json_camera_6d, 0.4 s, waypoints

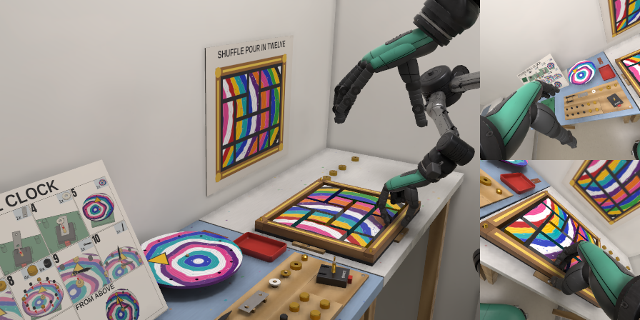R 376 143 1270, -3 95 32, -84 -20 51, 23, tips 15 27 124, 24 65 125, 6 65 125, -10 43 56, -22 42 51. L 215 -67 801, -1 95 32, 96 10 -26, 96, tips 15 12 123, 21 -106 124, 4 -106 125, -13 -107 122, -28 -104 102. Base. Camera 574, 1 -95 -32
{"right": {"position": [0.376, 0.143, 1.270], "rotation": [-0.544, 0.257, -0.799, -0.839, -0.197, 0.508], "gripper": 0.023, "thumb": [0.015, 0.027, 0.124], "index": [0.024, 0.065, 0.125], "middle": [0.006, 0.065, 0.125], "ring": [-0.010, 0.043, 0.056], "little": [-0.022, 0.042, 0.051]}, "left": {"position": [0.215, -0.067, 0.801], "rotation": [0.282, -0.299, 0.912, 0.959, 0.101, -0.264], "gripper": 0.096, "thumb": [0.015, 0.012, 0.123], "index": [0.021, -0.106, 0.124], "middle": [0.004, -0.106, 0.125], "ring": [-0.013, -0.107, 0.122], "little": [-0.028, -0.104, 0.102]}, "base": [0.000, 0.000, 0.000]}

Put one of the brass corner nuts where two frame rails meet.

{"right": {"position": [0.376, 0.137, 1.268], "rotation": [-0.544, 0.257, -0.799, -0.838, -0.197, 0.508], "gripper": 0.026, "thumb": [0.015, 0.027, 0.124], "index": [0.024, 0.067, 0.125], "middle": [0.006, 0.067, 0.125], "ring": [-0.010, 0.041, 0.064], "little": [-0.021, 0.040, 0.057]}, "left": {"position": [0.215, -0.067, 0.801], "rotation": [0.282, -0.299, 0.912, 0.959, 0.101, -0.264], "gripper": 0.096, "thumb": [0.015, 0.012, 0.123], "index": [0.021, -0.106, 0.124], "middle": [0.004, -0.106, 0.125], "ring": [-0.013, -0.107, 0.122], "little": [-0.028, -0.104, 0.102]}, "base": [0.000, 0.000, 0.000]}
